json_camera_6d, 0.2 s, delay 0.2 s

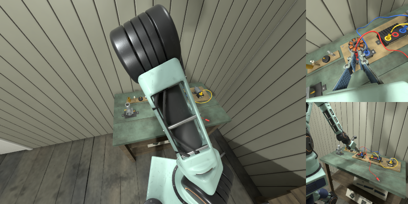R 73 -25 783, 1 -9 100, 100 3 -1, 11. Base. Camera 682, 0 -64 -77
{"arm": {"position": [0.073, -0.025, 0.783], "rotation": [0.033, -0.995, -0.093, 0.999, 0.034, -0.010], "gripper": 0.011}, "base": [0.000, 0.000, 0.000]}

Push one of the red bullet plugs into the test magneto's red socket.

{"arm": {"position": [0.073, -0.023, 0.784], "rotation": [0.034, -0.995, -0.092, 0.999, 0.035, -0.010], "gripper": 0.000}, "base": [0.000, 0.000, 0.000]}
